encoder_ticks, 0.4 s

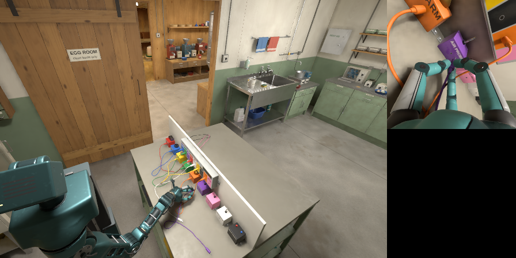R joints -111 20 88 18 -55 59, -117 595 915, 5 95 -32, 88 11 47, 7, tips 0 -11 151, 11 7 151, -10 6 151. Torso joints 644. Base. Camera 521 170 1943, -69 46 -56, 54 84 3
786,2281,3052,2256,1427,2714,7,0,-11,151,11,7,151,-10,6,151,644,0,0,2048

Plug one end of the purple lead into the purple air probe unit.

794,2295,2974,2282,1483,2678,14,0,9,139,-15,-8,132,17,-10,130,644,0,0,2048
